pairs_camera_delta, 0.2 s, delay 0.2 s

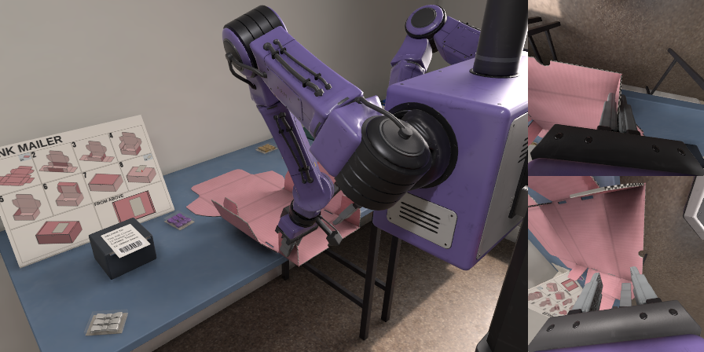R 169 87 1031, -56 65 51, 57 75 -33, 50. L 59 177 1001, -22 70 68, -76 32 -57, 6. Base. Camera 650, -3 -89 -46

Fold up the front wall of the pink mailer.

R: position x=+0 y=+0 z=+0 | L: position x=-6 y=-9 z=+3 rotation rx=-11.0 ry=+4.4 rz=-8.0 grip=-6 | base forward=+0 left=+0 turn_left=+0.0
